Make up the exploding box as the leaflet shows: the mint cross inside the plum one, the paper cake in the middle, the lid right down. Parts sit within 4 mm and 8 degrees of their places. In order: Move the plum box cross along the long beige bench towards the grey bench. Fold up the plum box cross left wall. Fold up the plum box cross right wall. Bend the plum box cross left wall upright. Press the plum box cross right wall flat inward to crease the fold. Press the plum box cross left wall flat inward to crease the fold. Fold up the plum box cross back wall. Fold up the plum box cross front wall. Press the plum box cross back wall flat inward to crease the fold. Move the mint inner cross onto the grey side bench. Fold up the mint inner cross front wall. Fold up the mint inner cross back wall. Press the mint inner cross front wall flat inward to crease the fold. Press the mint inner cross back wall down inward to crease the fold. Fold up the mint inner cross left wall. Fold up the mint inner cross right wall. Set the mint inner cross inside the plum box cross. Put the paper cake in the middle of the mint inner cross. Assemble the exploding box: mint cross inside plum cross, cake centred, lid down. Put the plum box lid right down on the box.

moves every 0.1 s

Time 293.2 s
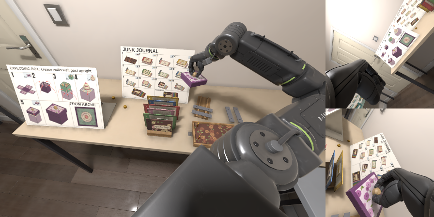C548 R534574374506599510441495581013t513525604i520552605m505551605r491536547l481535543e601553308 L364582230463584540507545411000t518464568i515463603m505464563r491466556l482468550e420519140 E458548

B503491446
B503490439
B503488433
B503487428
B503486423
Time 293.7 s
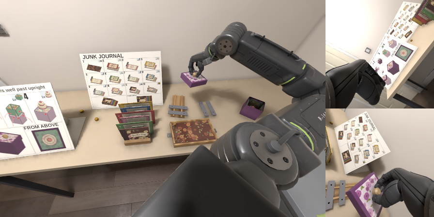C548 R534574373506599510441495581013t513525604i520552605m505551605r491536547l481535543e600553309 L364582230463584540507545411000t518464568i515463603m505464563r491466556l482468550e421519138 E458548

B504485419
B504485415
B504485414
B503485413
B503484414
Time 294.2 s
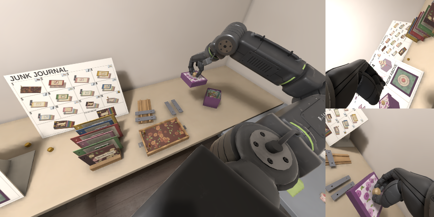C548 R535574373506599510441495581013t513525604i520552605m505551605r491536547l481535543e600553309 L364583230463584540507545411000t518464568i515463603m505464563r491466556l482468550e421519138 E458548

B503485414
B504485417
B504486420
B503486425
Rt501509498i499493498 B503488430
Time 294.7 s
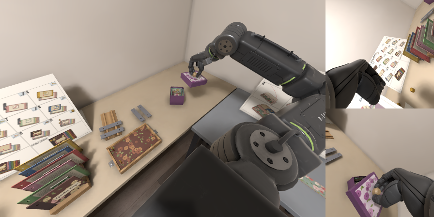C548 R535574373506599510441495581013t513525604i520552605m505551605r491536547l481535543e600553308 L364583230463584540507545411000t518464568i515463603m505464563r491466556l482468550e421519138 E458548

B503489436
B503490442
B502491450
B502493458
B502494467
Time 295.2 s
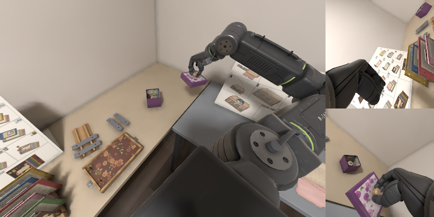C548 R534574373506599510441495581013t512525604i520551605m505551605r491536547l481535543e601553307 L364582230463584540507545411000t518464568i515463603m505464563r491466556l482468550e420519139 E458548

B501496476
B501497485
hold
hold
hold
